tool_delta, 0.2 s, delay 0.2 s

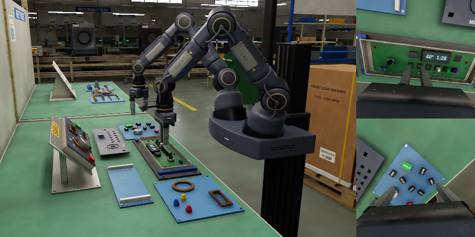R -196 383 1674, 0 100 0, 44 1 90, 110. L -51 409 1254, 0 100 0, -36 -1 93, 23. Base. Camera 1302, 0 24 97, 100 -1 0

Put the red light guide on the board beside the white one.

R500500500 L521375499501501494500 B500500500
